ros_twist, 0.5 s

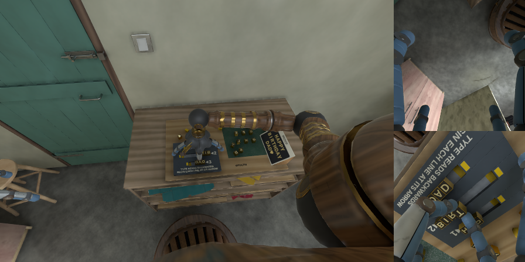R 494 -139 62, 0 0 -100, 98 -17 0, 18, tips 0 -19 179, 129 0 170, 0 19 180, -129 0 170. L 365 555 300, 0 0 -100, 0 -100 0, 195, tips 0 110 179, 110 0 179, 0 -110 179, -110 0 179. Base. Head -16 55. Camera 104 -18 846, 55 -16 -82, -28 -96 0

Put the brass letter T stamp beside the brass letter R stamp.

right_twist: {linear: {x: -0.001, y: -0.006, z: -0.010}, angular: {x: -0.01, y: 0.01, z: -0.02}}
right_gripper: {position: 0.004}
right_thumb: {thumb_x: 0.000, thumb_y: 0.000, thumb_z: 0.000}
right_index: {index_x: 0.000, index_y: 0.000, index_z: 0.000}
right_middle: {middle_x: 0.000, middle_y: 0.000, middle_z: 0.000}
right_ring: {ring_x: 0.000, ring_y: 0.000, ring_z: 0.000}
left_twist: {linear: {x: 0.000, y: 0.000, z: 0.000}, angular: {x: 0.00, y: 0.00, z: 0.00}}
left_gripper: {position: 0.195}
left_thumb: {thumb_x: 0.000, thumb_y: 0.000, thumb_z: 0.000}
left_index: {index_x: 0.000, index_y: 0.000, index_z: 0.000}
left_middle: {middle_x: 0.000, middle_y: 0.000, middle_z: 0.000}
left_ring: {ring_x: 0.000, ring_y: 0.000, ring_z: 0.000}
cmd_vel: {linear: {x: 0.000, y: 0.000}, angular: {z: 0.000}}
head: {pan: 0.00, tilt: 0.00}
